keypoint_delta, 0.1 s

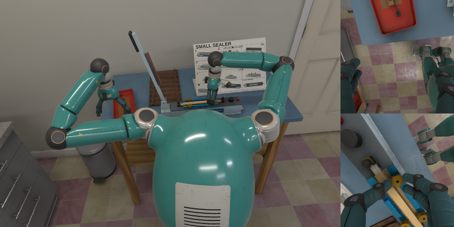R 166 729 912, -1 100 -1, -44 -1 -90, 18, tips 0 -18 145, 12 17 147, -12 17 147. L -308 652 771, 0 100 0, 99 0 -11, 126, tips 0 75 145, 12 -74 147, -12 -74 147. Base. Camera 826, -5 66 75, 100 8 0

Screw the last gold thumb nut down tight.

R499500500480500509519500492t500500500i500500500m500500499 L500500500 B500500500
